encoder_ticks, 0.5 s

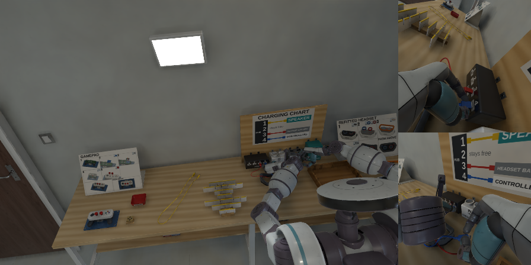R joints 94 49 -72 82 108 -43 2, 847 -170 921, -16 54 -82, 91 41 9, 0, tips 25 42 133, 27 70 136, 9 55 85. L joints 80 1 -54 60 -14 -95 167, 970 28 846, 84 5 -55, 21 -95 23, 0, tips 17 -45 152, 26 -74 155, 9 -56 78. Torso joints 432. Base. Camera -429 481 2186, 82 0 -57, -9 -99 -12
3120,2602,1228,2976,3275,1559,2068,0,25,42,133,27,70,136,9,55,85,2962,2060,1432,2735,1886,962,3944,0,17,-45,152,26,-74,155,9,-56,78,432,0,0,2048

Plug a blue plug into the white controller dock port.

3119,2599,1229,2968,3278,1557,2064,0,24,44,133,27,67,134,9,55,85,2964,2043,1460,2703,1901,980,3970,0,24,-62,147,28,-52,147,9,-56,78,432,0,0,2048
